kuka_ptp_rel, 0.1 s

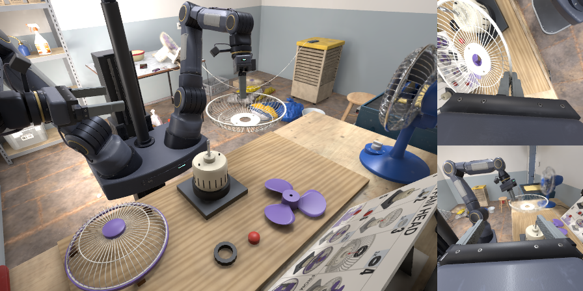R joints -31 -10 -43 108 52 95 75, 309 -159 352, -2 99 -16, 100 2 -1, 110. L joints -8 -21 -4 112 -10 71 57, 322 254 244, 31 -21 -93, -75 55 -38, 4. Torso joints 507. Base. Camera 881 -280 565, -66 50 -56, 62 78 -4

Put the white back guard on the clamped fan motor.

L: PTP_REL {A1 -0.81, A2 1.82, A3 4.22, A4 -1.16, A5 0.00, A6 0.51, A7 4.77}
L: GRIP(0.0)
